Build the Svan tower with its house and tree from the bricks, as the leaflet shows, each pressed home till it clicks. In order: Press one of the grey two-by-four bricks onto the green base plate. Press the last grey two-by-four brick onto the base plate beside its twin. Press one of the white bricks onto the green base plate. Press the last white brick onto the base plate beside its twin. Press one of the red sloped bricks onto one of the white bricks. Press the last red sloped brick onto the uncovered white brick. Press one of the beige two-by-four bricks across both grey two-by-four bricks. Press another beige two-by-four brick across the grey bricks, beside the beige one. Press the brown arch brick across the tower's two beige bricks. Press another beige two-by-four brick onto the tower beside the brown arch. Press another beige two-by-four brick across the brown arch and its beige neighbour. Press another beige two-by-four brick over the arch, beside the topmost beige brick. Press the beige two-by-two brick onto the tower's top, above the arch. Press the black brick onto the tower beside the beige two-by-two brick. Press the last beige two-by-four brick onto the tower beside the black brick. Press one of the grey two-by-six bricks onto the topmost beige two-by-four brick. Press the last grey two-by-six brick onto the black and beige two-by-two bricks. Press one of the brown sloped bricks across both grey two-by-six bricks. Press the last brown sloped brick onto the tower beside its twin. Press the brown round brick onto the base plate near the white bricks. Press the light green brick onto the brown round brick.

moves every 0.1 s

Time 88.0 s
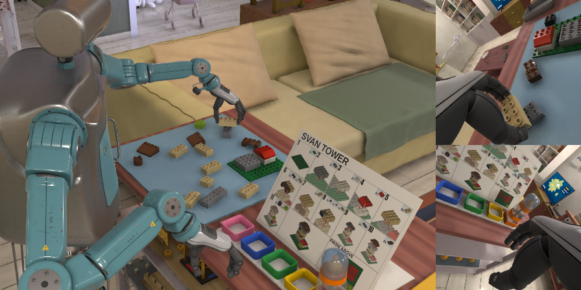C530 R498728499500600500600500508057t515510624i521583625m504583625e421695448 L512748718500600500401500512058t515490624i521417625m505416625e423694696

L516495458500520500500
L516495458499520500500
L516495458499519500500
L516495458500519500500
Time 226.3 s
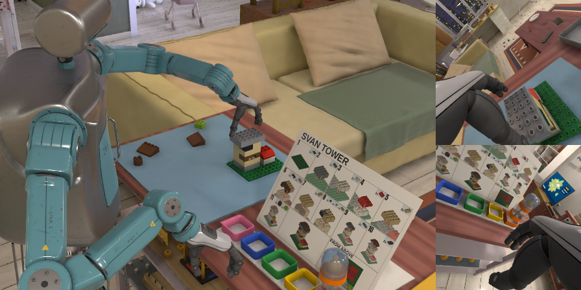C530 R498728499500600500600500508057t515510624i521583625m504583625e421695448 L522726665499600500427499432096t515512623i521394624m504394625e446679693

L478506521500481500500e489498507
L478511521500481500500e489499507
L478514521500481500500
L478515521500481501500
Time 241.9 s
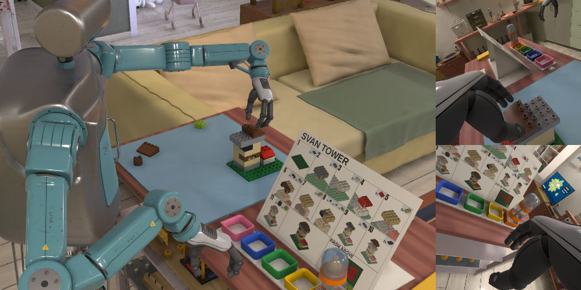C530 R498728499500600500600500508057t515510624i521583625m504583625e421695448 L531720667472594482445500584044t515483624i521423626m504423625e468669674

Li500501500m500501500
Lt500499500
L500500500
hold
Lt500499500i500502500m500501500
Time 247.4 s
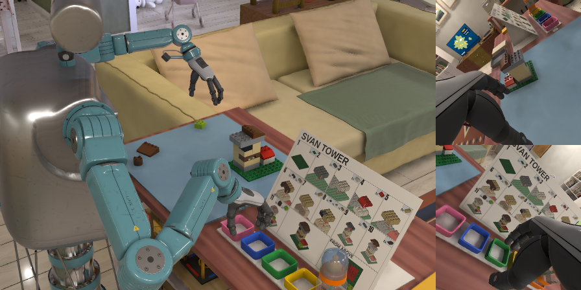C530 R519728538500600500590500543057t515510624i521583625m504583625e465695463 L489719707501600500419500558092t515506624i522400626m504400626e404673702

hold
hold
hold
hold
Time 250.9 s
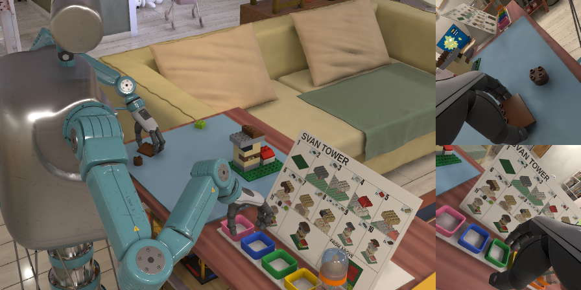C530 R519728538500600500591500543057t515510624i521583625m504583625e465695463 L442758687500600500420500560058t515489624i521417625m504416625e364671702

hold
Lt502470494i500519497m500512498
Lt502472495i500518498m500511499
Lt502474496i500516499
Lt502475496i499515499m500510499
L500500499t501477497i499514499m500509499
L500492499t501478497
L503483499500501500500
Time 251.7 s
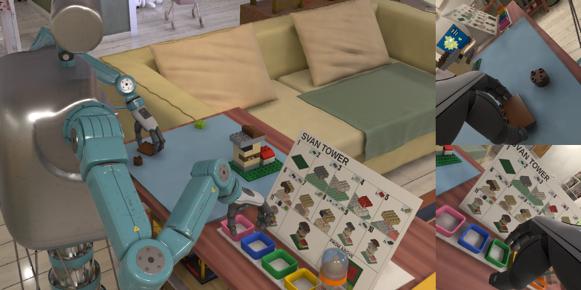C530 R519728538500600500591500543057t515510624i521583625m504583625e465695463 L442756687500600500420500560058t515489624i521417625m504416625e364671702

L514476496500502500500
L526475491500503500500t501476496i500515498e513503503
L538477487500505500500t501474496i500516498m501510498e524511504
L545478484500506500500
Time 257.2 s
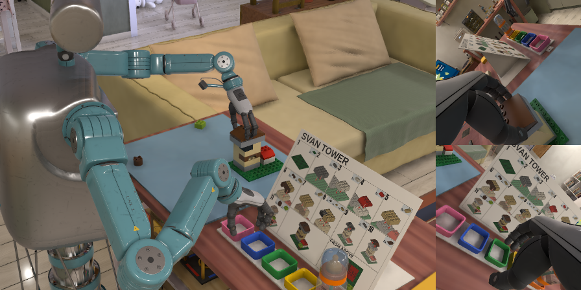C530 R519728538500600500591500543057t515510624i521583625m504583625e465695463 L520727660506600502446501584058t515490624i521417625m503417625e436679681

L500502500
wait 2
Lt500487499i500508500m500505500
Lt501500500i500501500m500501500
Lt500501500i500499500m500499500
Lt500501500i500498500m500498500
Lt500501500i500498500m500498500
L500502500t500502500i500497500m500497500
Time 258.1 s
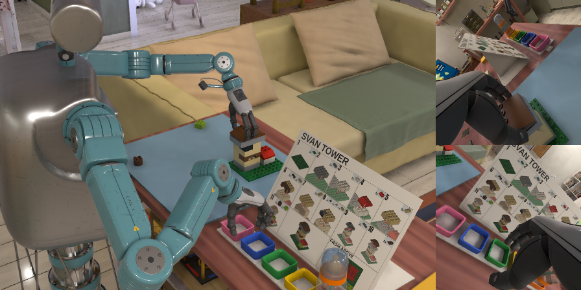C530 R519728538500600500591500543057t515510624i521583625m504583625e465695463 L520727660506600502446501584063t515492624i521414625m503414625e436679681

Lt500505500i500496500m500496500
Lt500503500i500497500
Li500499500m501499500
hold
L500497500
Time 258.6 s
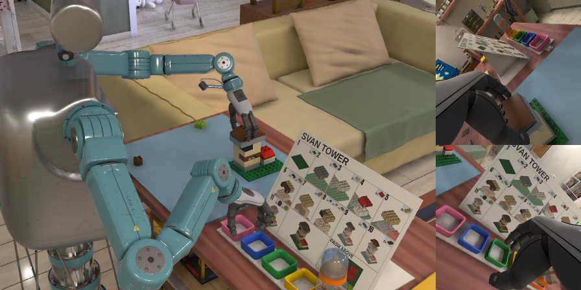C530 R519728538500600500591500543057t515510624i521583625m504583625e465695463 L520727660506600502446501584069t515495624i521411625m504411625e436679681

L500492500
L500488500
L500486500
L500488500
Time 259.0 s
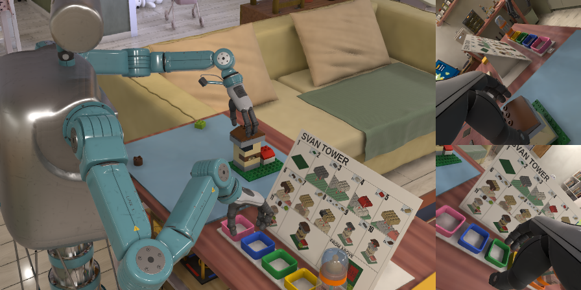C530 R519728538500600500591500543057t515510624i521583625m504583625e465695463 L520723660506600503446501584069t515495624i521411625m504411625e436677681

hold
hold
hold
L499501500502500497500t500494500i500506500m500506500
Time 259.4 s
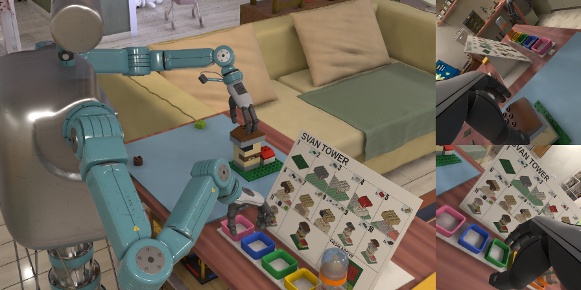C530 R519728538500600500591500543057t515510624i521583625m504583625e465695463 L520721660506600502446501584069t515495624i521411625m504411625e436677682

L498502499504500495500t500488500i500511500m500511500e490501509
L497502498505500494500t500488500i500512500m500512500
L498501498505500493500t500489500i500510500m500510500
L498502498505500493500t501494500i500504500m500502500
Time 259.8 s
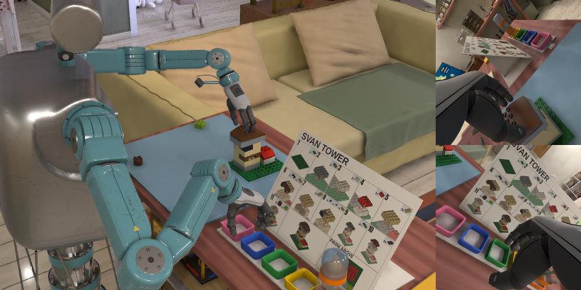C530 R519728538500600500591500543057t515510624i521583625m504583625e465695463 L520722659515598509446501584045t515483624i521424625m504424625e432678685

L497502499505500493500t500501500m500501500
L497502498505500493500t500499500i500501500m500502500
L498502499505500493500t501491499i500507499m500504499
L498502498505500494500t500498500i500502500m500502500
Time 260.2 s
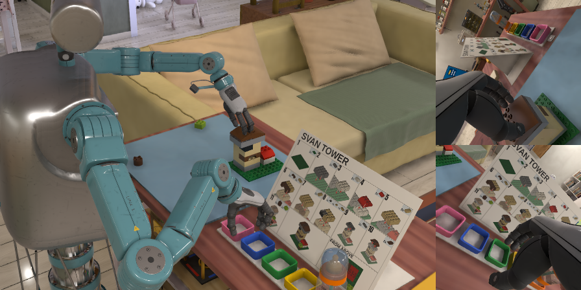C530 R519728538500600500591500543057t515510624i521583625m504583625e465695463 L519723659525595516446500584038t515480624i521427625m504426625e427679688

L498502498505500494500t500495500i500504500m500502500
L498505499503500496500t500503500i500497500m500500501
L499508500t500502500i500498500
L501513499503499502500
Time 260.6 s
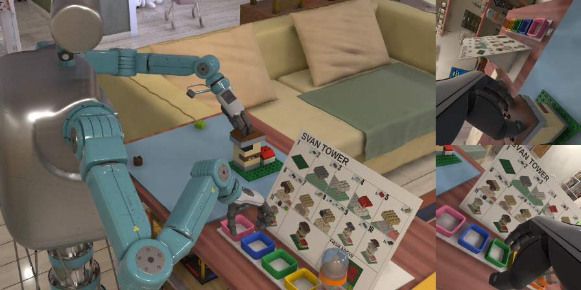C530 R519728538500600500591500543057t515510624i521583625m504583625e465695463 L519724659531593520445500584035t515478624i521428625m504428625e425681690

L502516499506497504500m500499500
L501521500t500501500
L500523502i500497501m499497501
L499523504i501495502m499496501
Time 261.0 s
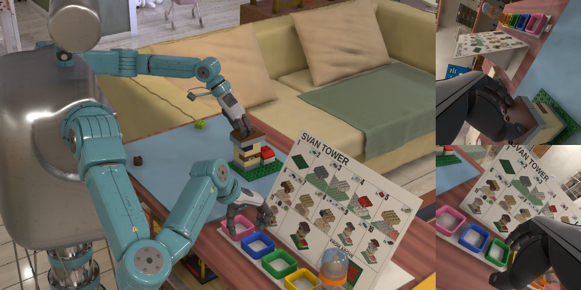C530 R518728538500600500591500543057t515510624i521583625m504583625e465695463 L519725658529592525443495582036t514482624i520431624m504429624e426681688

L499523505499501502500i501493502
L499523506494503499500t502498500i502492502m500495501
L498522507491505497500t503497501i502490503m500495502
L500522507494503498500t504496501i502491502
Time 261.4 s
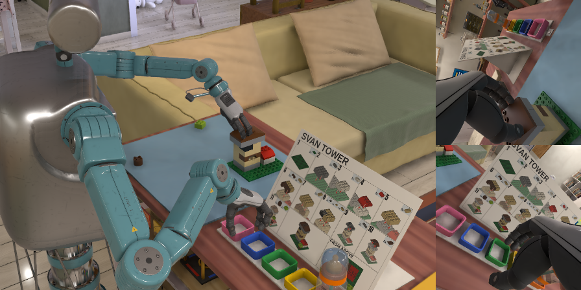C530 R518728538500600500590500543057t515510624i521583625m504583625e465695463 L518726658534592518446503584041t512481623i522425626m504425625e424683689

L502521505498501500500t504497501i500502500m500501500
L503518503501500503500t504500501i499504499
L503514502502499505500t504500501m500502499
L503513503501499503500t505500501
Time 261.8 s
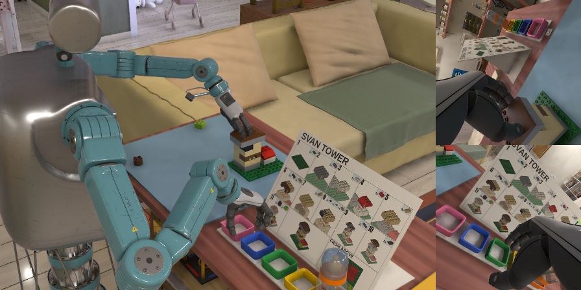C530 R518728538500600500591500542057t515510624i521583625m504583625e465695463 L519726658532593520446500584040t512481624i522426625m504426625e425682689

Le501500500
L500512504500500501500t506498501
hold
Lt507498501i499501500
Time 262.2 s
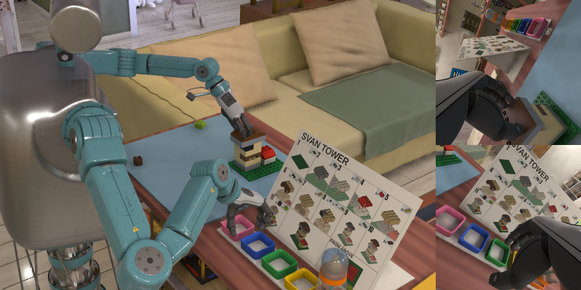C530 R518728538500600500591500542057t515510624i521583625m504583625e465695463 L519726658531593521446500584039t513480625i521426625m504426625e425681690

L500511504t507501500i499499500m500498500
L500503504
L500494503t507502500i500498500
L501491502t503502500i500499500
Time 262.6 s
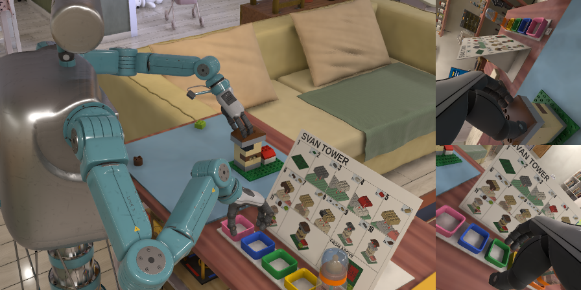C530 R519728538500600500591500543057t515510624i521583625m504583625e465695463 L519724659531593521446499584042t520481625i521424625m504424625e425680690

L500492500t497501500
Lt496501500
Lt496500500
hold
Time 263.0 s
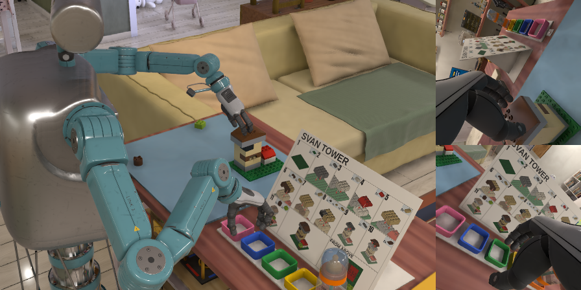C530 R519728538500600500591500543057t515510624i521583625m504583625e465695463 L519723659531593520446499584043t516482625i521424625m504424625e425679690

Lt499500500
L499500500t499503500i500498500m500497500
L494497501498499502500t500509500i500492500m500491500
L485494502497498503500
L474495503496497503500t500506500
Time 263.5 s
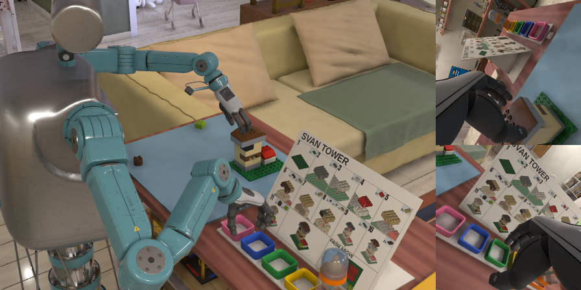C530 R519728538500600500591500543057t515510624i521583625m504583625e465695463 L516722659528594519444500583056t515489625i521418625m504417625e423679692

L464501503496497504500
L457510504496496504500
L453516504496495504500
L452519504496495504500
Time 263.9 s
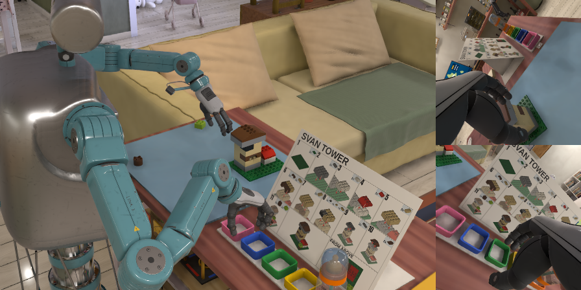C530 R519728538500600500591500543057t515510624i521583625m504583625e465695463 L498725661522596515439502580060t515491625i521416625m504416625e408680698

L453519505496495504500
L453520505496495504500
L453520504496495504500
L453519504496495504500
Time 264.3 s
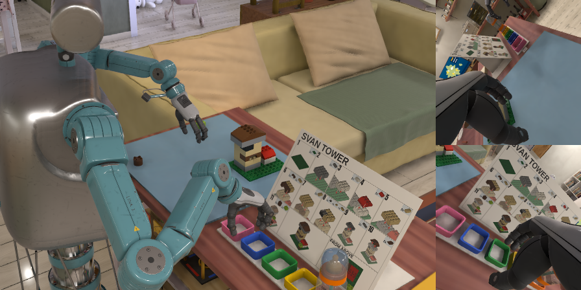C530 R519728538500600500591500543057t515510624i521583625m504583625e465695463 L478733663516598511433503575060t515491625i521416625m504416625e390679702

L453519505496495504500
L453520505496495504500
L453520504496495504500
L453520504497495504500
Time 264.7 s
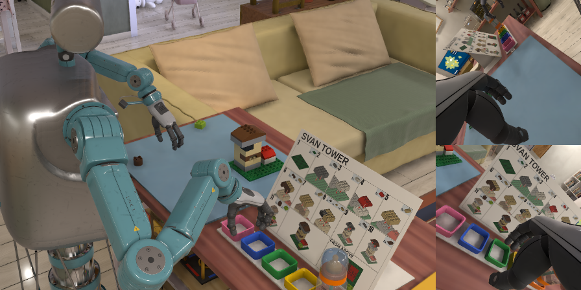C530 R519728538500600500591500543057t515510624i521583625m504583625e465695463 L458741665510599507428503569060t515491625i521416625m504416625e373674703

L454520504497496504500
L458517504497496504500
L464515504496496505500
L473511503497497505500
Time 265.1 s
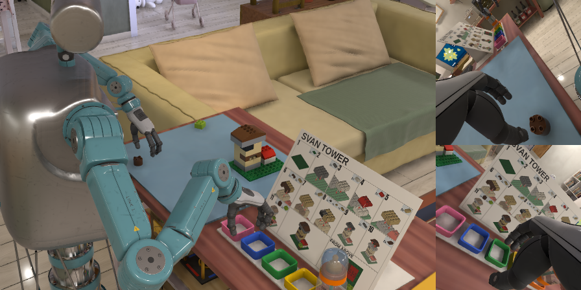C530 R519728538500600500591500543057t515510624i521583625m504583625e465695463 L440748667504600503423502564060t515491625i521416625m504416625e362666702

L481508502497498504500
L490504501
L497502501
L500501500500500501500
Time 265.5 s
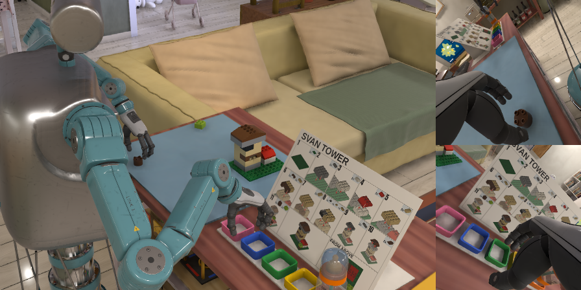C530 R519728538500600500591500543057t515510624i521583625m504583625e465695463 L435751667501600500422501563060t515491625i521416625m504416625e360664701

hold
hold
L501507500t500496500i500503500m500503500
L501515501t500491500i500508500m500508500
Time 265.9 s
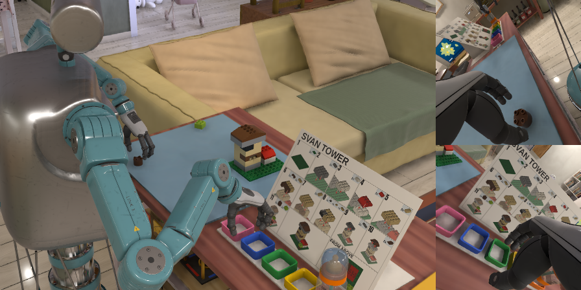C530 R519728538500600500591500543057t515510624i521583625m504583625e465695463 L435752667500600500422500563059t515490625i521416625m504416625e360665701

L500517500t500487500i500512500m500512500
L500513500t500489500i500512500m500512500
L500507500t500489500i500512500m500512500
L500503501t500499500i500502500m500501500
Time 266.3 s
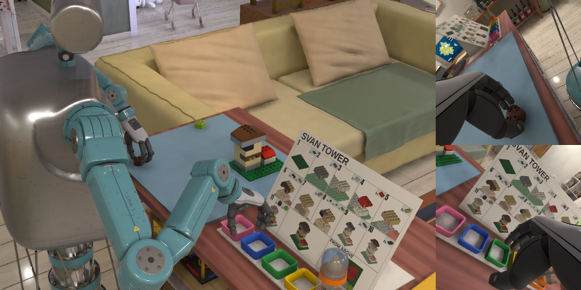C530 R519728538500600500591500543057t515510624i521583625m504583625e465695463 L435757667500600500422500563031t515477625i521431625m504430625e362668701

L500501500t501488497i500508498m501504499
Lt502478493i500514496m501506498
Lt503470489i499520493m501511496
Li499521493m500509497
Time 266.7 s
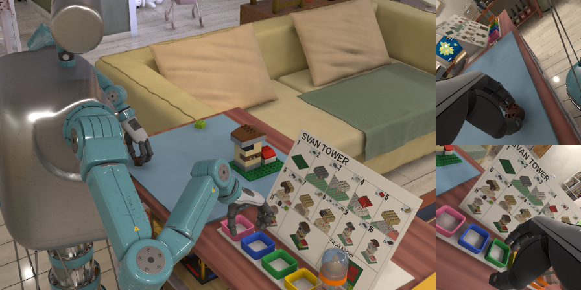C530 R519728538500600500591500543057t515510624i521583625m504583625e465695463 L435757667500600500422500563024t515472624i521432625m505433624e362668701

Lt503474491
Lt502477493i500519495m500507498
Lt502484496i500514497m500504499
Lt502485496i499511497
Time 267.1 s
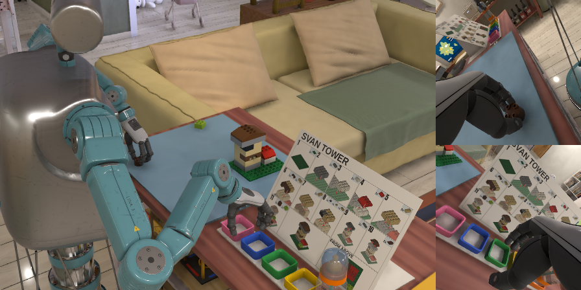C530 R519728538500600500591500543057t515510624i521583625m504583625e465695463 L435757667500600500422500563024t515473624i522433625m504434625e362668701

Lt502487496i499510497m500503499
Lt501488497m500502499
L500499500t501490498i500509498
L500491500t501489497
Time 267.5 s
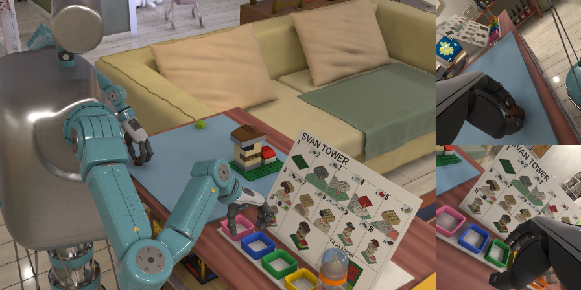C530 R519728538500600500591500543057t515510624i521583625m504583625e465695463 L435757667500600500422500563025t515474624i521433625m504434624e362668701

L500483500t502488497
L500479500
L500481500i499510497
L500489500
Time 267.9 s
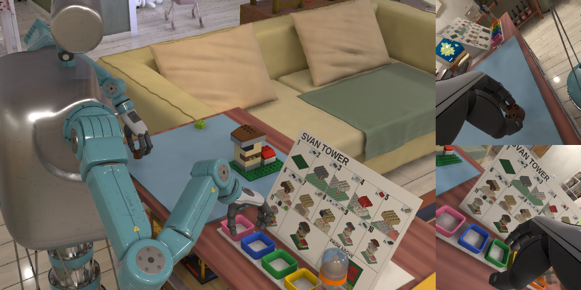C530 R519728538500600500591500543057t515510624i521583625m504583625e465695463 L435750667500600500422500563025t515473624i522433626m504434624e360664701

hold
hold
L500500500t502486496i499511497m500503499 B500499499
Lt502485496 B502491492
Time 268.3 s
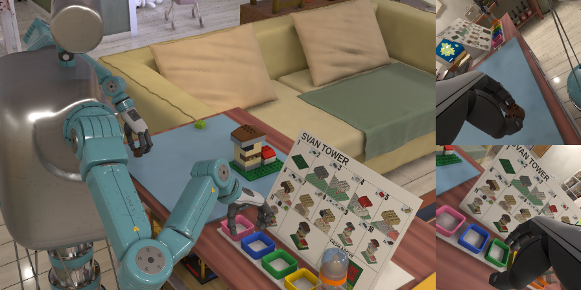C530 R519728537500600500591500542057t515510624i521583625m504583625e465695463 L435749667500600500422500563025t515473624i521433625m504434624e360663701

B506477479
Li500512497 B509462466
L503499497 B511452458
B512450456
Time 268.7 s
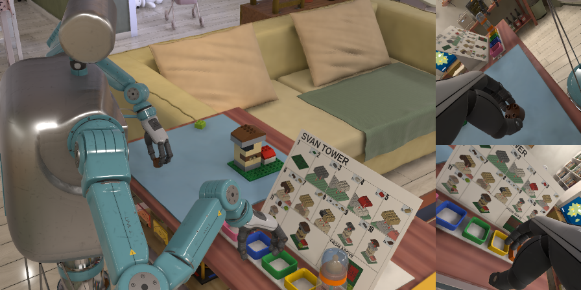C530 R526729511500600500595500532057t515510624i521583625m504583625e464695446 L456749648500600500429500571025t515473624i522433625m504434624e381663692

B511455460
B508467469
B504482484
hold
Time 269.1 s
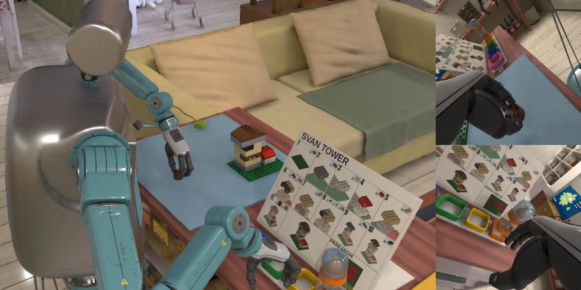C530 R529729490500600500597500525057t515510624i521583625m504583625e462695427 L470749633500600500435500576025t515473624i522433625m504434624e402663681

hold
hold
hold
hold
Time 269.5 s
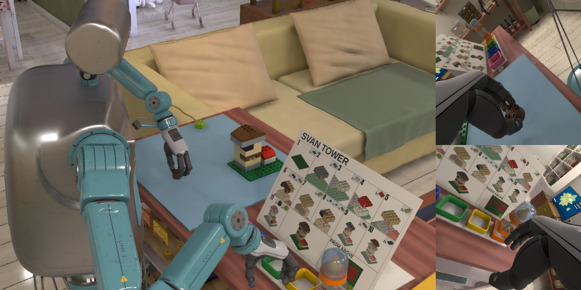C530 R528728492500600500597500525057t515510624i521583625m504583625e462695428 L469749634500600500435500576025t515473624i522433625m504434624e401663681

hold
L501500501
L505497502500497500500
L510493503500493500500
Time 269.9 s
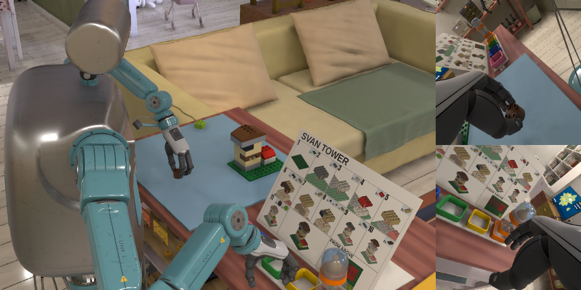C530 R528728492500600500597500525057t515510624i521583625m504583625e462695428 L471748635500600500433500574025t515473624i522433625m504434624e401663681

L516489505500489500500
L521486507500486499500
L525483509500483499500
L527481510500481500500
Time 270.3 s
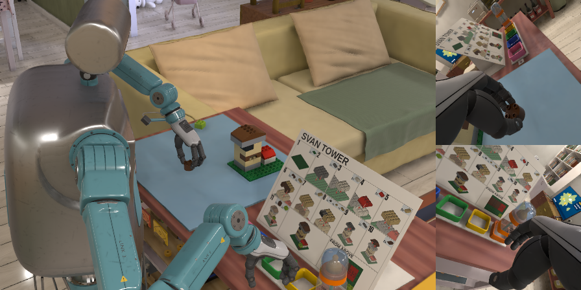C530 R528728492500600500597500525057t515510624i521583625m504583625e462695428 L480742638501600500418500558025t515473624i522433625m504434624e402663681

L528481510500481500500
L528481510500481499500
L528481510500480499500
L528481510500480500500
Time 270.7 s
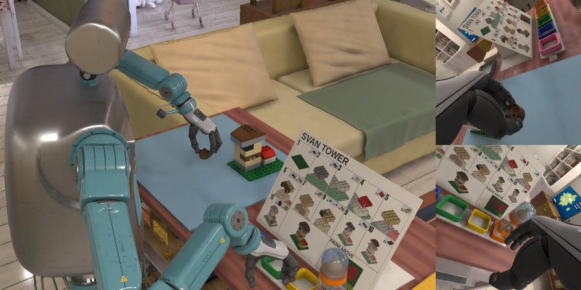C530 R528728492500600500597500525057t515510624i521583625m504583625e462695428 L492734642501600500406501533025t515473624i522433625m504434624e406666682

L529481510500480500500
L529481510500481499500
L528481509500481499500
L528481510500481500500
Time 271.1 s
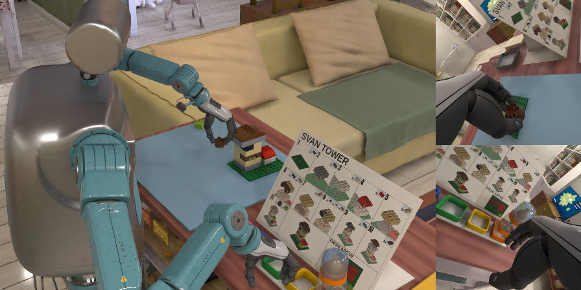C530 R528728492500600500597500525057t515510624i521583625m504583625e462695428 L504726646501600500400501505025t515473624i522433625m504434624e414670681

L528481510500481500500
L528483510500481499500
L528488509500480499500
L528493509500480499500e532510492
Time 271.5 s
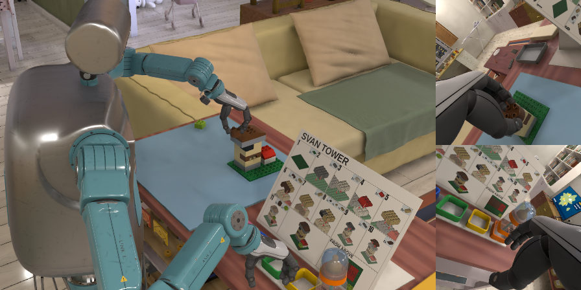C530 R528728492500600500597500525057t515510624i521583625m504583625e462695428 L516719650501600500403501476025t515473624i522433625m504434624e425676679

L528497510500481500500i498513496m501503499
L528499510500481500500
L528500510500481499500t503483496i499514496m501504499
L528500509501481499500t503483495
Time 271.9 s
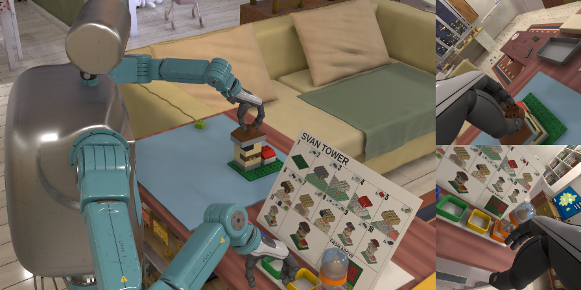C530 R528728492500600500597500525057t515510624i521583625m504583625e462695428 L528719654502600500413502450025t516473624i521433625m505434624e438680674

L528500510501481500500t503481495i500515496
L528501509500481500500
L528501510500481499500t502482495
L527504510500482499500t502483495i499514495
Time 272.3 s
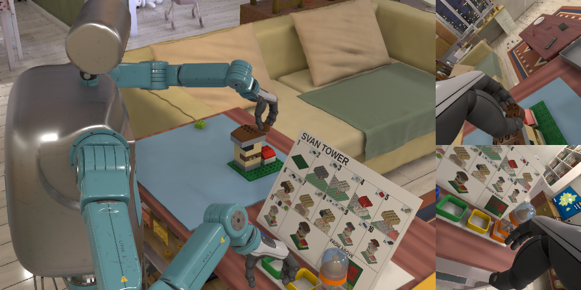C530 R528728492500600500597500525057t515510624i521583625m504583625e462695428 L540719658502600500430501428024t516473624i521433626m505434625e452682667

L525520508500483499500t502484496
L522537507500485499500i499513496m500503499e522510478
L519549507500487499500e519513477
L517550507501488499500
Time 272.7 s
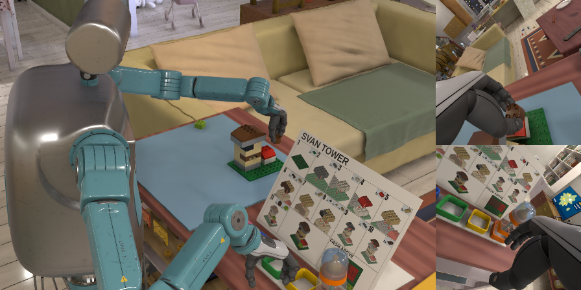C530 R528728492500600500597500525057t515510624i521583625m504583625e462695428 L549735661502600500448501415025t516473624i521433625m505434625e462686657

L515547505501490500500
L513541504500492500500
L509532503500494499500
L505523502500496499500
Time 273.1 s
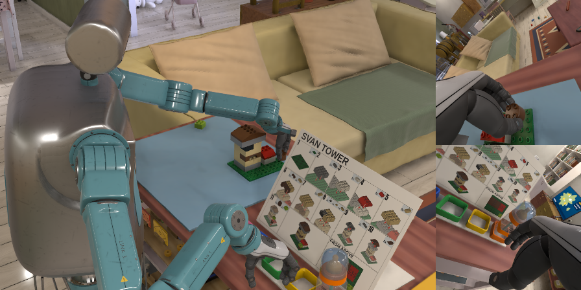C530 R528728492500600500597500525057t515510624i521583625m504583625e462695428 L554750662502600501458501409025t516473624i521433625m505434625e469690645

L502513501
L501506500
hold
L500501500
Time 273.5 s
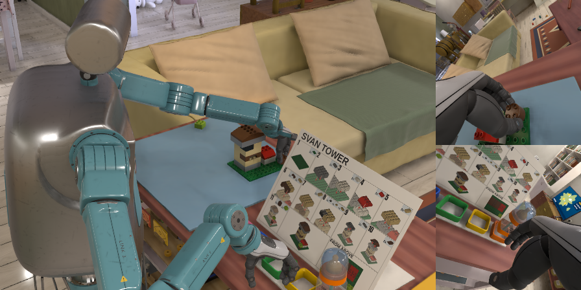C530 R528728492500600500597500525057t515510624i521583625m504583625e462695428 L554752663502600501458502409025t516473624i521433625m505434625e470691643

hold
hold
L501502501500501499500
L501504503
L500505503500501499500
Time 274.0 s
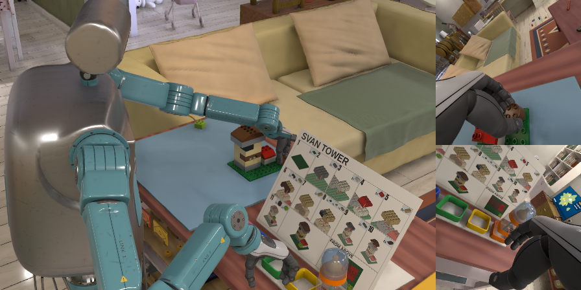C530 R528728492500600500597500525057t515510624i521583625m504583625e462695428 L555754663503600501458502409025t516473624i521433625m505434625e470691643

L500504501t501484496
L500504500
L500504500
L500503500
